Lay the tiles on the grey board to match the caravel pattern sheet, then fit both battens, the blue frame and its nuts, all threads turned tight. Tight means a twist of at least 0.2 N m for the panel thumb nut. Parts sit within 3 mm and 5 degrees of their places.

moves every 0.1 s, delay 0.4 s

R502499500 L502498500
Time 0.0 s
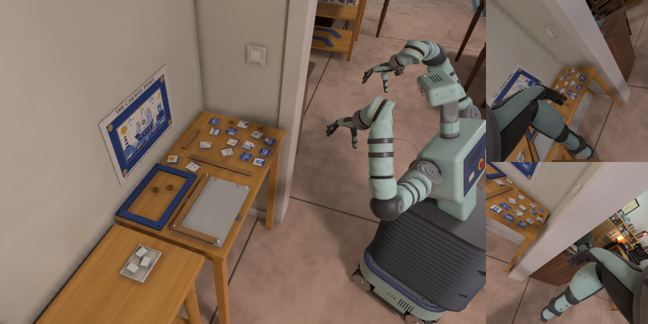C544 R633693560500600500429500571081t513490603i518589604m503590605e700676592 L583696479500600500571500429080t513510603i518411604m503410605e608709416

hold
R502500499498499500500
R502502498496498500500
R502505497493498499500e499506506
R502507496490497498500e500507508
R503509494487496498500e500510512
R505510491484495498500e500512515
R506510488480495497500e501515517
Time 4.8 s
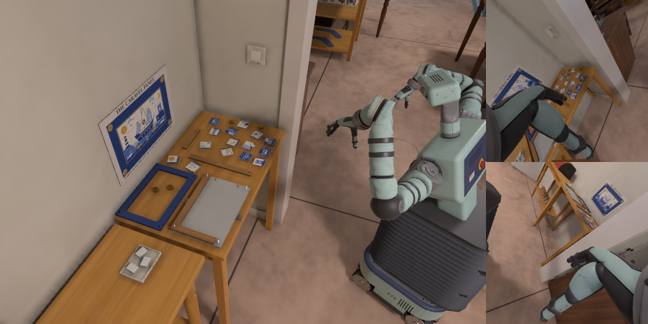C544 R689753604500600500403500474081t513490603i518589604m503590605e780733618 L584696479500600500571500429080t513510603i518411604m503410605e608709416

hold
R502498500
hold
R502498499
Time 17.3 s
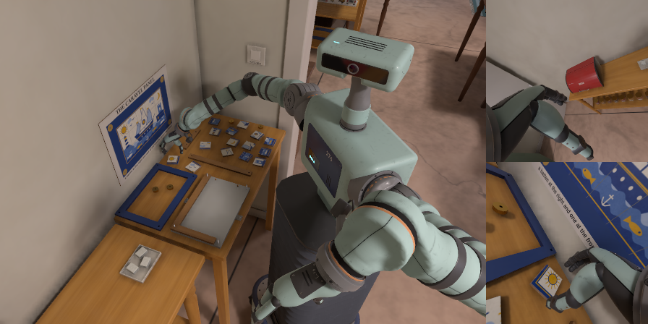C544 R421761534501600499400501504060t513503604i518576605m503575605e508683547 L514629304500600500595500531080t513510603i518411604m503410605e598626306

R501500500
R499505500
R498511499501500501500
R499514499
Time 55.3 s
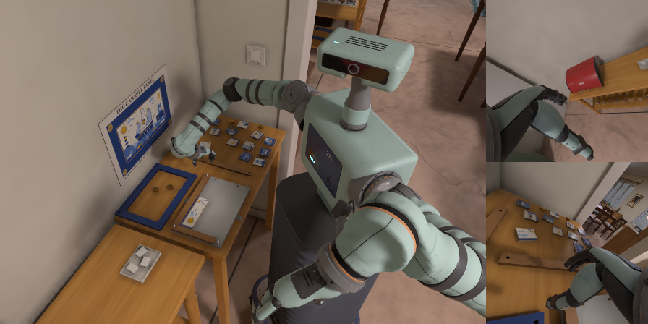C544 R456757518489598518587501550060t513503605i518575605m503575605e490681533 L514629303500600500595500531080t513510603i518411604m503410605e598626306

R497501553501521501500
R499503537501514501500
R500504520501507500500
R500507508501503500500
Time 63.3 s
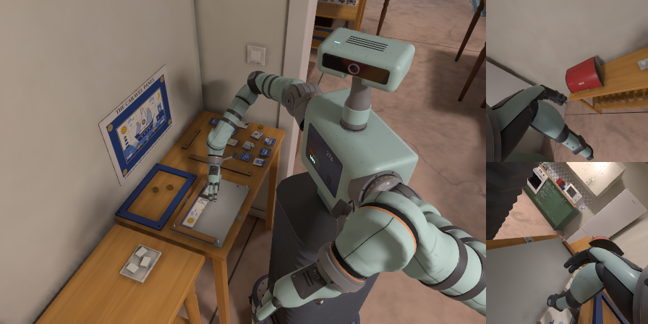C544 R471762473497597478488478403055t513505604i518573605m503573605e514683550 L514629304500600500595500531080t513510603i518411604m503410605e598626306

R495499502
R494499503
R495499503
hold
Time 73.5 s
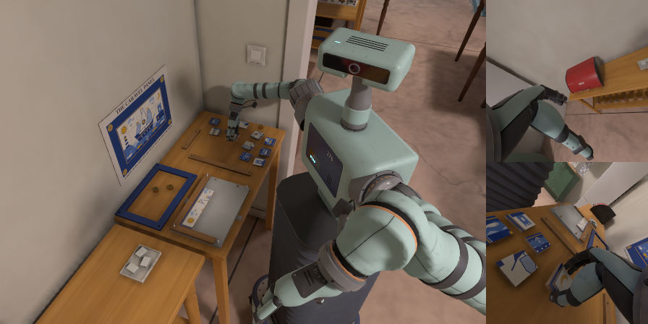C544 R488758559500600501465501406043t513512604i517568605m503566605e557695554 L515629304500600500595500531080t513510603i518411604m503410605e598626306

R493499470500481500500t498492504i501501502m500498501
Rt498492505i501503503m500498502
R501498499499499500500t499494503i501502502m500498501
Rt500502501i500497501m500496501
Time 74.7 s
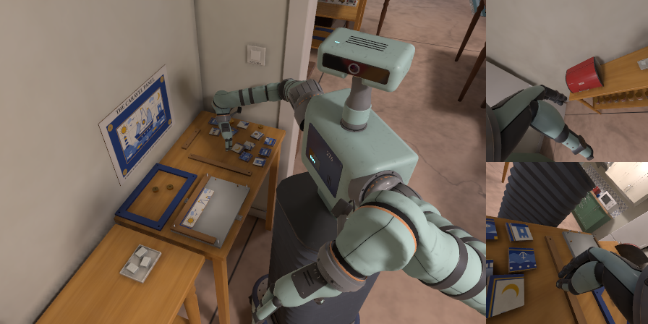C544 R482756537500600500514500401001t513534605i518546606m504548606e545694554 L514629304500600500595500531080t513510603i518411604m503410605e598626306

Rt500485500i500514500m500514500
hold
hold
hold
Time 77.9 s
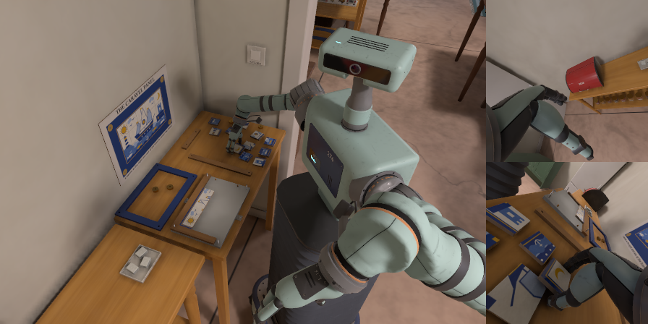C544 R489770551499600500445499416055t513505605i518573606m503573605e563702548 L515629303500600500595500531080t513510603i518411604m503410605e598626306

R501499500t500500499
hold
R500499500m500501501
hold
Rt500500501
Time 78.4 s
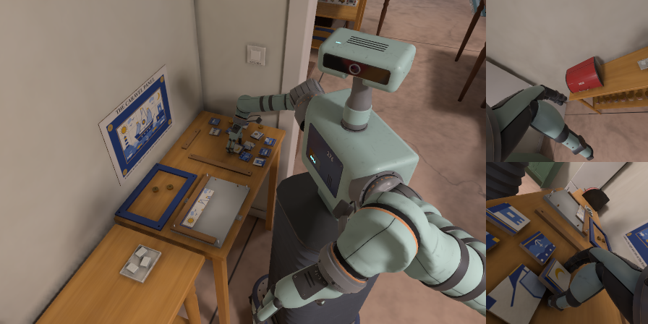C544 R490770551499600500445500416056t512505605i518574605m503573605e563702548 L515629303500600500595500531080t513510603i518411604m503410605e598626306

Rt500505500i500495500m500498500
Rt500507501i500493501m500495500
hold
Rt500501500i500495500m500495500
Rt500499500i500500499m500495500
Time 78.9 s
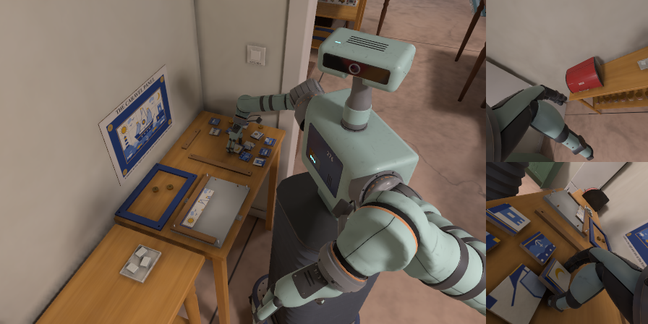C544 R490770551499600500445500416056t512505604i518574605m503574605e564702548 L515629304500600500595500531080t513510603i518411604m503410605e598626306

Rt500503500i500499500m500499500
Rt501513499i500494500m500498500
Rt502520497i499489499m500495499
R500497500t501521496i499487498m500494498
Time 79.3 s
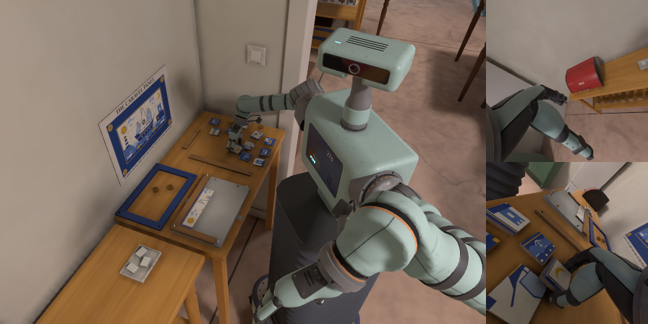C544 R490770551499600500445500416048t512508605i518568605m503570605e564702548 L515629304500600500595500531080t513510603i518411604m503410605e598626306

R500486500t501521496i499485497m500491498
R500474499
R499471495500496500500i500485498
R497474490500491500500
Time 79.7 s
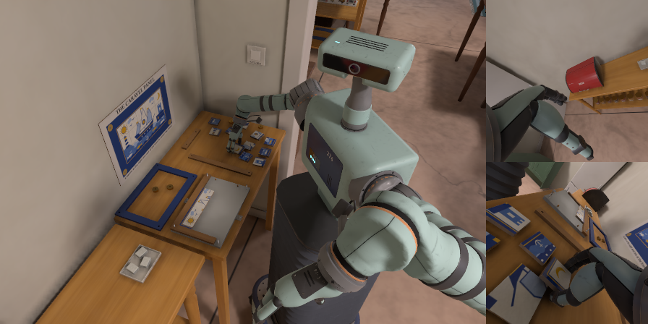C544 R490770551499600500445500416045t513512604i518568605m503569605e564702548 L515629304500600500595500531080t513510603i518411604m503410605e598626306

R493481480499484500500
R490489470499477499500
R488495465500472499500
R488498463500469500500
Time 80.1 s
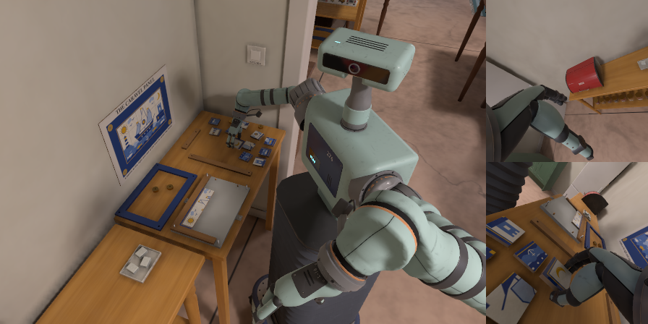C544 R489760549499600501449500414044t513512604i517568605m503569605e566697551 L515629304500600500595500531080t513510603i518411604m503410605e598626306

R488499461499469500500e465506498
R488498461499469500500e463507496
R489498461500469500500
R489498461500470500500
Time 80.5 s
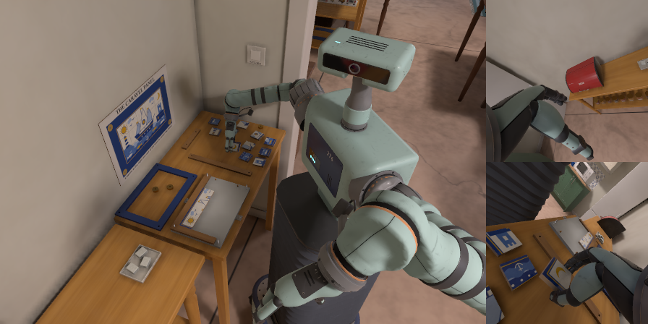C544 R485756536500600501483501401044t513512604i518568605m503569605e557694554 L515629304500600500595500531080t513510603i518411604m503410605e598626306

R488497462500469500500
R488498462500469500500
R489498462500470500500
R489498462499470500500
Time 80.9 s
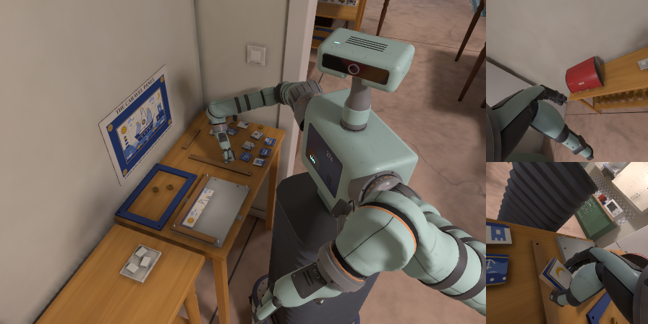C544 R480757519500600500530500405044t513512604i518568605m503569605e541697552 L514629304500600500595500531080t513510603i518411604m503410605e598626306

R489499462499470500500
R490500464500472500500e464509470
R493501473500479500500
R496502484500487500500
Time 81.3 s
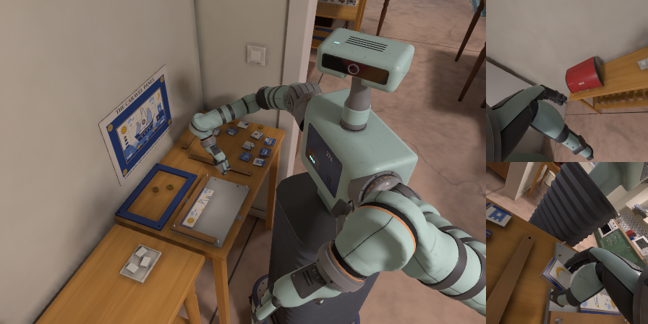C544 R474756502500600500570501429044t513512604i518568605m503569605e522699546 L514629304500600500595500531080t513510603i518411604m503410605e598626306

R499504493500494501500
R501505498
R501504501
R501501501
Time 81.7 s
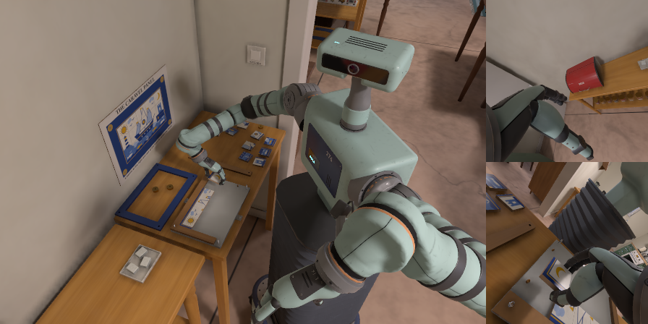C544 R470758489500600500591500460044t513512604i518568605m503569605e507702535 L514629303500600500595500531080t513510603i518411604m503410605e598626306

R501499500500500500500
Rt500520497
R500500501
R497505502500502500500
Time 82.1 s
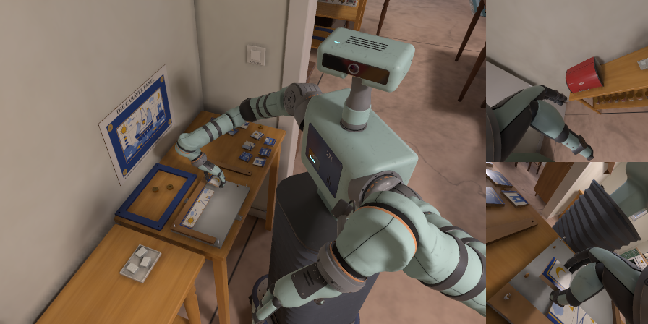C544 R469760488499600500593501463044t513512604i518568605m503569605e506704532 L514629304500600500595500531080t513510603i518411604m503410605e598626306

R494510503500504500500
R496512502500503500500
R499512501
R501508500
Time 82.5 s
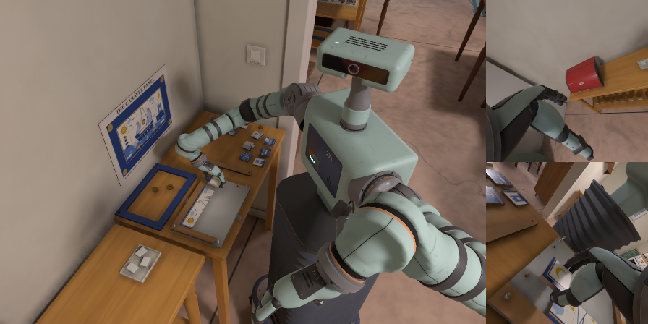C544 R469760488500600500593500462044t512512604i518567605m503569605e506704532 L514629303500600500595500531080t513510603i518411604m503410605e598626306

R501504499
R500501498
R499500497
hold
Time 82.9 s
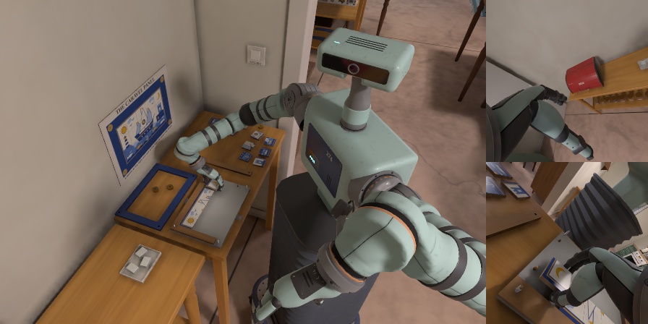C544 R467766488500600500591500459044t511512605i518567605m503568605e506707530 L514629303500600500595500531080t513510603i518411604m503410605e598626306

hold
hold
R501498502
R502497504
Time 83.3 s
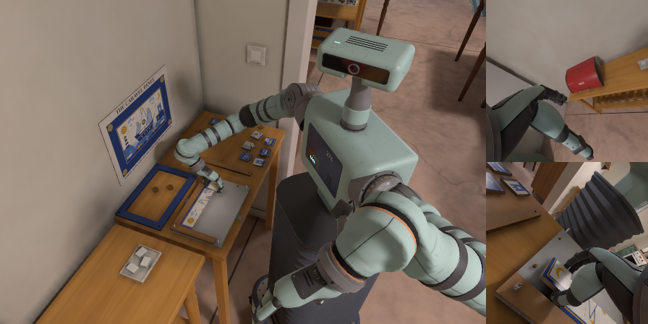C544 R467767487500600500591500459044t512512605i518567605m503568605e506708528 L514629303500600500595500531080t513510603i518411604m503410605e598626306

R502492503
R502486502t502521496
R501483501
R501483500
R501489501
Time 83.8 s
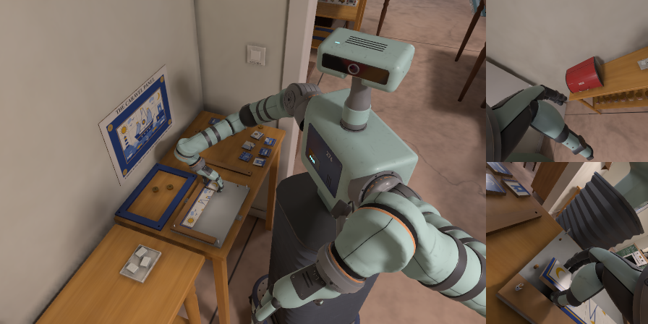C544 R467766488500600500591500459044t511512605i518567605m503568605e506707529 L514629303500600500595500531080t513510603i518411604m503410605e598626306

hold
hold
hold
hold
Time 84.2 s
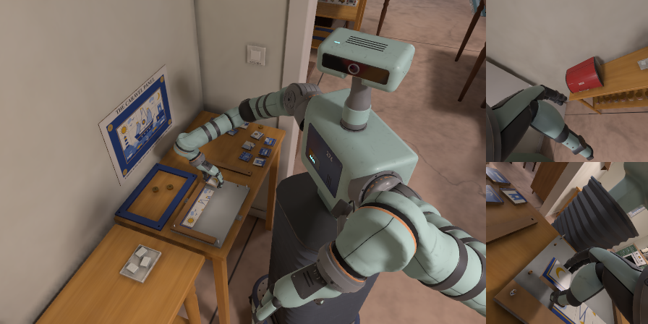C544 R468760488499600500591501459044t512512604i518567605m503569605e505704532 L514629303500600500595500531080t513510603i518411604m503410605e598626306

R501505500500503500500
R501511500500506500500
R501512501e506512494
R501512501e505511493
R501509500
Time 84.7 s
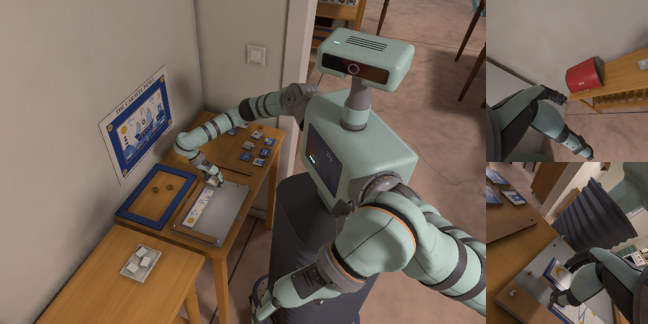C544 R468760488500600500591500459044t512512604i518567605m503569605e505703532 L514629303500600500595500531080t513510603i518411604m503410605e598626306

R500504499500501501500t503520496
R499501498
R499500497
R500499498
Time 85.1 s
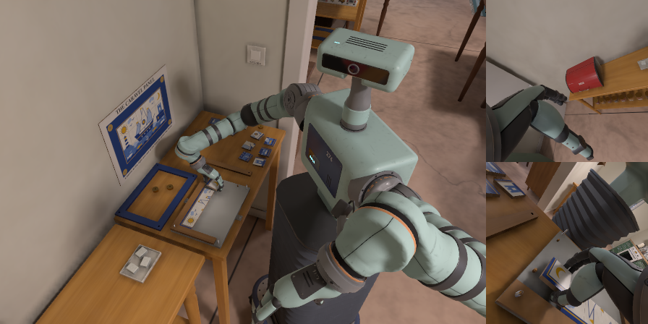C544 R468766488500600500589500455044t512512604i518567605m503569605e507707530 L514629303500600500595500531080t513510603i518411604m503410605e598626306

hold
hold
Rt500510499i500493499m500496500
Rt499500500i500499500m500499500
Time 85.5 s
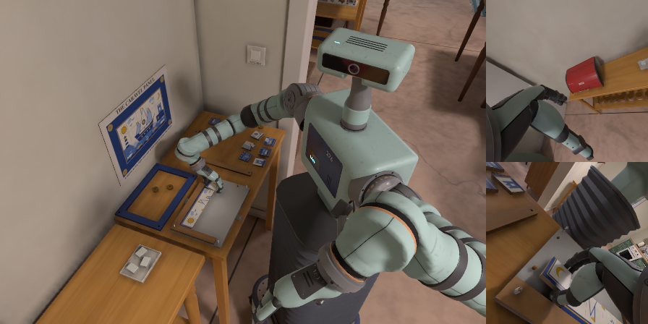C544 R467767487500600500589500454043t513512604i518567605m503568605e507708529 L514629303500600500595500531080t513510603i518411604m503410605e598626306

Rt500499500i500501500m500501500
Rt500499500i500502500m500502500
Rt500499500i500502500m500503500
Rt500497500i500503500m500503500
Rt500494500i500504500m500505500
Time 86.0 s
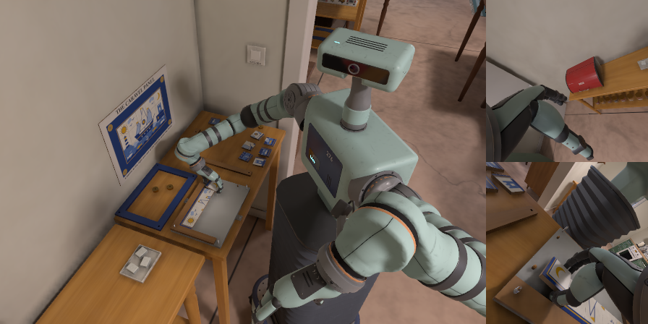C544 R467767487500600500589500454045t513510604i518568605m503569605e507708529 L514629303500600500595500531080t513510603i518411604m503410605e598626306

Ri499504500m500505500
Rt499493500m500504500
Rt499493500i499500500m500503500
R501498503501500503500t499492500i500499500
R503495505503500508500t498492500
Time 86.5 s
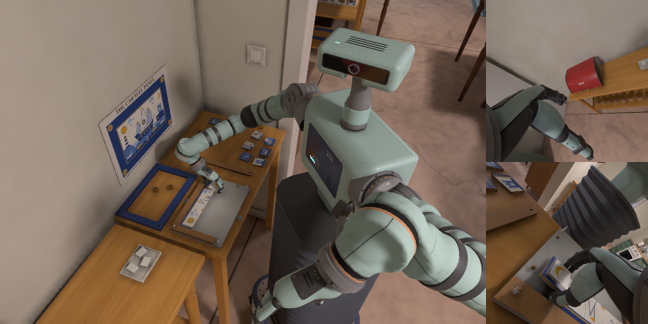C544 R467767487499600500589501454050t514510604i518572605m503573605e507708529 L514629303500600500595500531080t513510603i518411604m503410605e598626306

R504493508505500512500m500500501
R504493511505500513500t499492499m500497500
R500495510504500510500t500495499m500496500
R493498507t501502500
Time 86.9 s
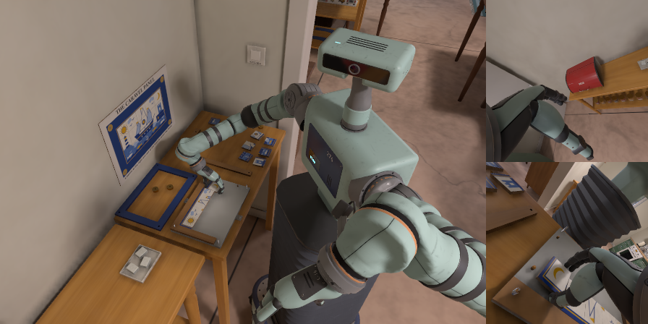C544 R467767487498600501589502454055t513508605i517574605m503577605e508709529 L514629303500600500595500531080t513510603i518411604m503410605e598626306

R489499506t501504500
R489499504t501504500
R492498503
Ri500496500m500495500
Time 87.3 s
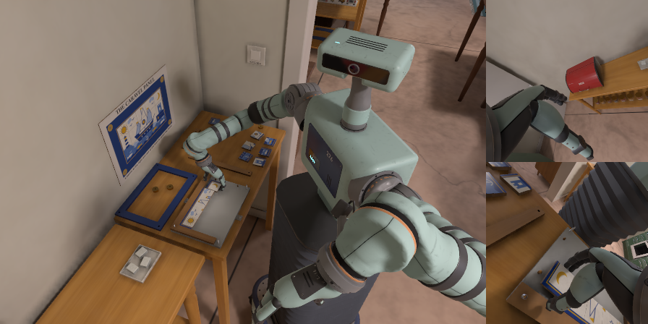C544 R468765491481598508587521455061t512501604i517574605m503575605e514708534 L514629304500600500595500531080t513510603i518411604m503410605e598626306

Ri500493500m500492500
Ri499492500m499491500
Ri499491501m499490500
Ri499491501m499489500
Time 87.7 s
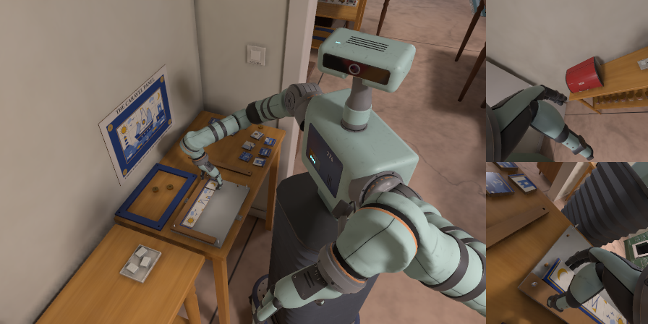C544 R464764493481598508587521455061t513505604i518578605m504579605e512708533 L515629303500600500595500531080t513510603i518411604m503410605e598626306

R498499500i499490501m499488500
R500500499i499489500m499487499
R500496499m499487499
R499489500i499490500m499488499
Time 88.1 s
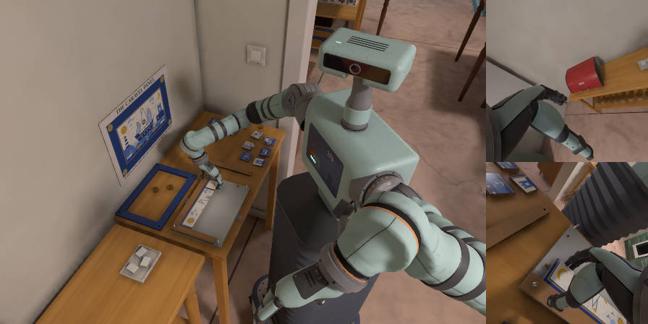C544 R464764493481598508587521455061t513505604i518578605m504579605e512707533 L515629303500600500595500531080t513510603i518411604m503410605e598626306

R498487508m499489499
R498491521i498493500
R499497531
R499502535i500493500e512497510
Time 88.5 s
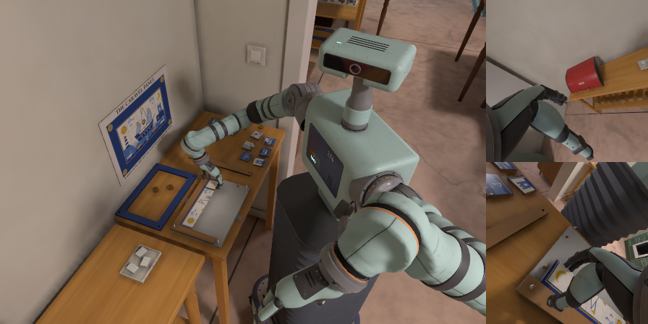C544 R465764492481598508587521455056t513505604i518574605m504575605e512707534 L515629303500600500595500531080t513510603i518411604m503410605e598626306

R498507528m501486498
R499511513i501500500m501498500
R501509503i501505500m501507501
R501505498i501506500m500508501
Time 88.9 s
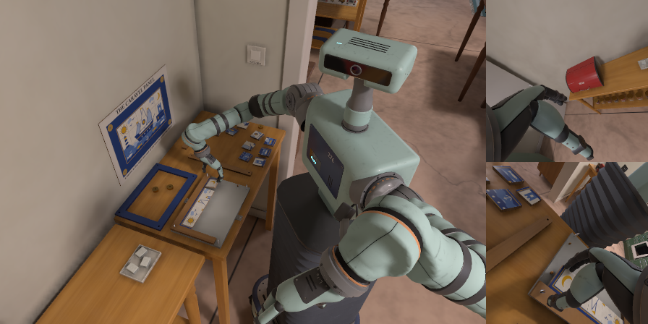C544 R466760500481598507587520455057t513505604i516573605m502576605e514703539 L515630302500600501595500531080t513510603i518411604m503410605e598626306

R501501496m500506501
R500501495m499508501
R499501495m499509501
R498501493m499511502
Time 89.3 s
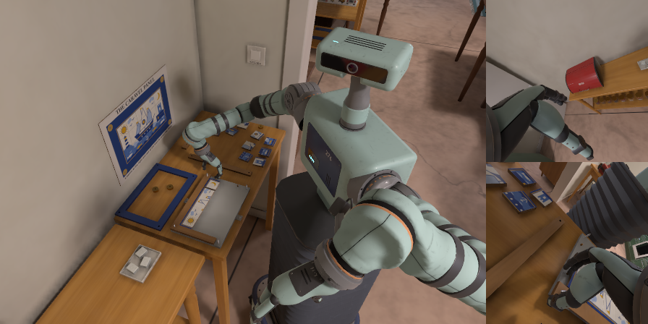C544 R465764506481598508587521455051t513505604i517570605m504567604e516705539 L514629304500600500595500531080t513510603i518411604m503410605e598626306

R498501493m499512502
Rm500505501
hold
Rm499501500
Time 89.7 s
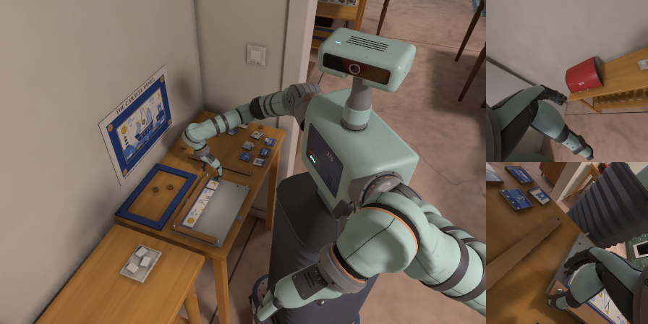C544 R465764504481598508587521455052t513505604i518573605m504568604e516705538 L515629303500600500595500531080t513510603i518411604m503410605e598626306

Rm499500500
R501499501
R502499503m498500500
R502498503498500497500
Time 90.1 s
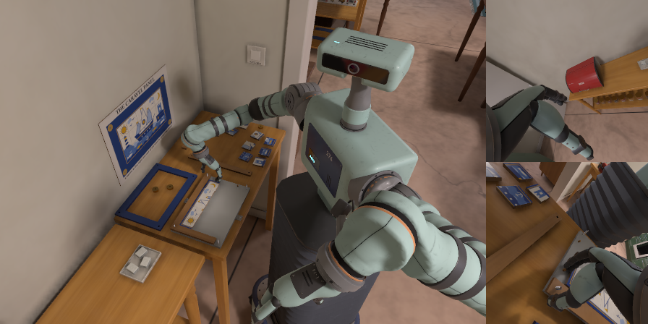C544 R464765503481598508587521455056t513505604i518573605m504575606e515706537 L514629304500600500595500531080t513510603i518411604m503410605e598626306

R500496502496500491500m499499500
R499495502494500486500m501498500
R498495502492500484500
R500495499492503484500
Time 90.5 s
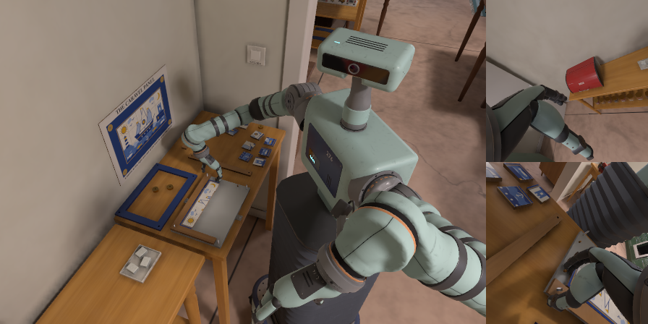C544 R464765503481598508587520455056t513505604i518573605m503575606e515706537 L514629303500600500595500531080t513510603i518411604m503410605e598626306

R502494494492509484500
R506495488493516487500
R511496481495524492500
R514497477497529497500
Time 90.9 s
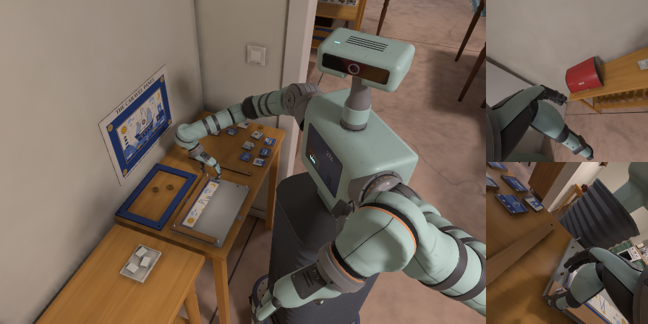C544 R464763503502600497588497453055t513505604i518573605m503573606e508703535 L514629303500600500595500531080t513510603i518411604m503410605e598626306

R516497474498532499500t499507501
R520497470498532499500t500516501e543518511
R523497466498531500500t504526503
R525498465498529500500t511535505
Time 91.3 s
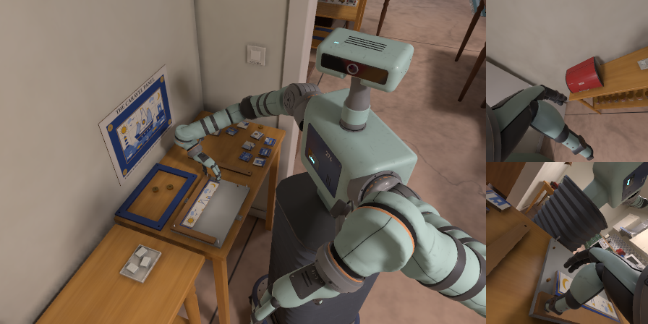C544 R467762497515598486570479432065t513495604i518573605m504573606e507702535 L514629304500600500595500531080t513510603i518411604m503410605e598626306

R516496476499524500500t505509500
R507501487499516500500t501498500
R501508497499507500500t500494501
R499511502
